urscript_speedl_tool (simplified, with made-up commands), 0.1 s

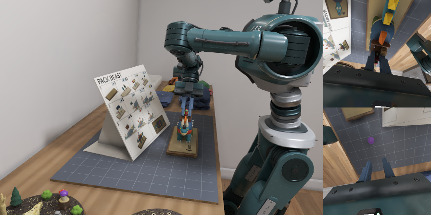R 126 312 1376, 0 100 -1, -99 0 15, 30. L 117 330 1090, -7 89 -46, 99 0 -14, 15. Base. Camera 461, 2 28 96, 100 -7 0

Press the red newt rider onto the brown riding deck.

right: speedl(in_tool([0.000, 0.000, 0.000, 0.00, 0.00, 0.00]), a=5)
right: rq_move(184)
left: speedl(in_tool([0.009, 0.000, 0.017, 0.00, 0.00, 0.00]), a=5)
left: rq_move(186)
set_base([0.000, 0.000, 0.00])
